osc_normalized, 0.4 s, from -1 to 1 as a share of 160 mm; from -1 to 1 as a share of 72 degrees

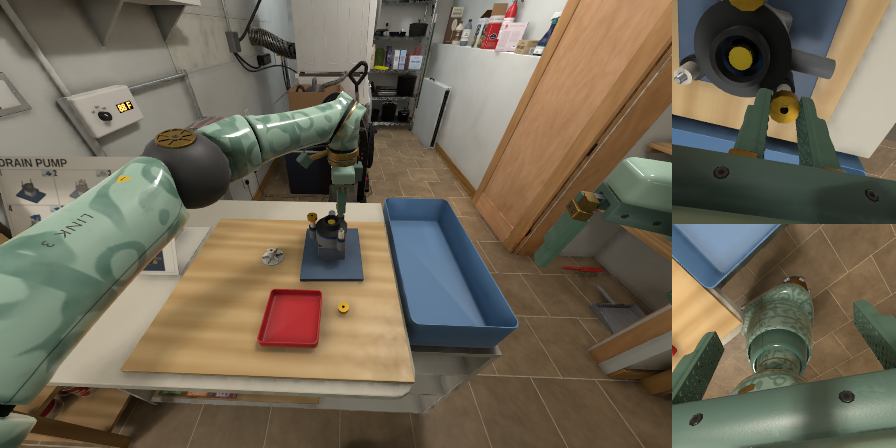R 382 -267 284, 0 0 -100, -32 -95 0, 110. L 641 77 155, 1 1 -100, 98 19 1, 22. Camera 178 13 493, 75 12 -65, 16 -99 0

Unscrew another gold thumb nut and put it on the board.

[0.000, 0.001, 0.000, 0.000, 0.000, 0.000, -1.00, 0.001, 0.002, 0.000, -0.006, -0.008, 0.623, 0.68]
